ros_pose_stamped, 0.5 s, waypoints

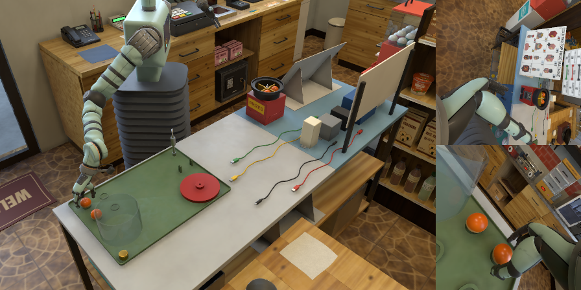R -168 -733 34, 0 1 -100, -62 -79 -1, 36, tips 13 6 104, 13 72 105, 5 36 63. L 297 299 375, 36 -93 -8, -39 -23 89, 81, tips 13 10 103, 18 -89 104, 3 -90 105. Base. Camera 342 -1691 1063, -1 79 -62, 100 2 1
right_pose: {position: {x: -0.1683, y: -0.7327, z: 0.0344}, orientation: {x: -0.945, y: 0.328, z: -0.001, w: 0.003}}
right_gripper: {position: 0.0358}
right_thumb: {thumb_x: 0.0127, thumb_y: 0.0059, thumb_z: 0.1042}
right_index: {index_x: 0.0132, index_y: 0.0724, index_z: 0.1049}
right_middle: {middle_x: 0.0052, middle_y: 0.0362, middle_z: 0.0627}
left_pose: {position: {x: 0.2969, y: 0.2991, z: 0.3747}, orientation: {x: 0.735, y: -0.034, z: 0.273, w: 0.620}}
left_gripper: {position: 0.0806}
left_thumb: {thumb_x: 0.0127, thumb_y: 0.0103, thumb_z: 0.1033}
left_index: {index_x: 0.0178, index_y: -0.0890, index_z: 0.1043}
left_middle: {middle_x: 0.0034, middle_y: -0.0895, middle_z: 0.1053}
base: {forward: 0.0000, left: 0.0000, turn_left: 0.000}

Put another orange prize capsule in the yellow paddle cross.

right_pose: {position: {x: -0.1684, y: -0.7327, z: 0.0307}, orientation: {x: -0.946, y: 0.324, z: -0.002, w: -0.002}}
right_gripper: {position: 0.0275}
right_thumb: {thumb_x: 0.0127, thumb_y: 0.0119, thumb_z: 0.1042}
right_index: {index_x: 0.0132, index_y: 0.0664, index_z: 0.1049}
right_middle: {middle_x: 0.0052, middle_y: 0.0362, middle_z: 0.0628}
left_pose: {position: {x: 0.2976, y: 0.3000, z: 0.3742}, orientation: {x: 0.737, y: -0.038, z: 0.269, w: 0.619}}
left_middle: {middle_x: 0.0034, middle_y: -0.0894, middle_z: 0.1053}
base: {forward: 0.0001, left: 0.0001, turn_left: 0.001}
